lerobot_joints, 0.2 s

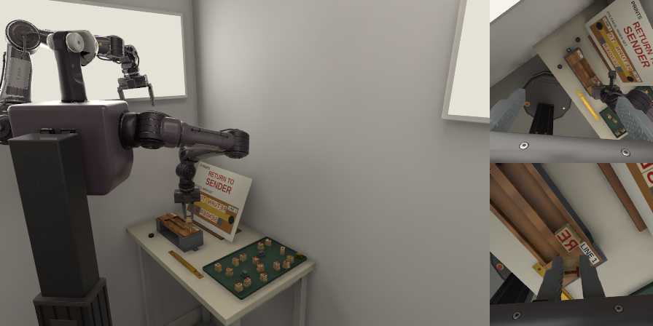R joints 62 61 -88 113 -74 -21 -53, 369 -250 134, 0 0 -100, 21 -98 0, 19. L joints 165 -1 -131 88 -37 69 -164, 451 -43 613, 13 -9 -99, 9 -99 10, 110. Torso joints 870. Base. Camera -885 -577 738, 96 6 -28, 6 -100 -1
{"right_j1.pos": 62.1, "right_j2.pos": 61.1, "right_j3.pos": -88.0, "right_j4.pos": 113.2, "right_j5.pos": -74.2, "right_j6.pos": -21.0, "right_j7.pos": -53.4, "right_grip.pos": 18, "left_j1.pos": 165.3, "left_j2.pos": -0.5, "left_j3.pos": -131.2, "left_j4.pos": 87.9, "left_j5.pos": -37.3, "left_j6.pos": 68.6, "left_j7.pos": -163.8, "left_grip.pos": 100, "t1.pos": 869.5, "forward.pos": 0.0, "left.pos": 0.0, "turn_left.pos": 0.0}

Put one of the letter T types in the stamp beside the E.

{"right_j1.pos": 64.0, "right_j2.pos": 56.2, "right_j3.pos": -88.6, "right_j4.pos": 108.8, "right_j5.pos": -74.7, "right_j6.pos": -20.2, "right_j7.pos": -71.7, "right_grip.pos": 10, "left_j1.pos": 165.3, "left_j2.pos": -0.6, "left_j3.pos": -131.2, "left_j4.pos": 87.9, "left_j5.pos": -37.3, "left_j6.pos": 68.6, "left_j7.pos": -163.7, "left_grip.pos": 100, "t1.pos": 869.5, "forward.pos": 0.0, "left.pos": 0.0, "turn_left.pos": 0.0}
